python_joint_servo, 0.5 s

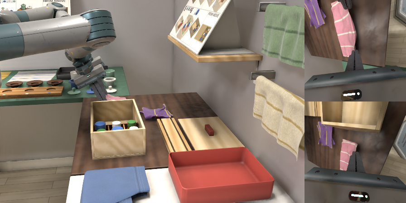R joints 98 -7 -110 106 -112 78 29, 516 147 49, 42 0 -91, -91 0 -42, 2. L joints 103 62 -122 137 52 -67 -6, 517 308 48, 42 0 -91, -91 1 -42, 2. Torso joints 631. Base. Camera 476 -1122 532, 18 92 -35, 98 -19 0
right.servo_j([1.710, -0.123, -1.924, 1.858, -1.952, 1.367, 0.509])
right.gripper.move(0.002)
left.servo_j([1.790, 1.083, -2.131, 2.394, 0.906, -1.171, -0.099])
left.gripper.move(0.002)
torso.move(0.631)
base.move(0.000, 0.000, 0.000)

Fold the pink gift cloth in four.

right.servo_j([1.679, -0.184, -1.984, 1.935, -2.074, 1.431, 0.675])
right.gripper.move(0.000)
left.servo_j([1.677, 1.123, -2.152, 2.496, 0.643, -1.213, 0.032])
left.gripper.move(0.000)
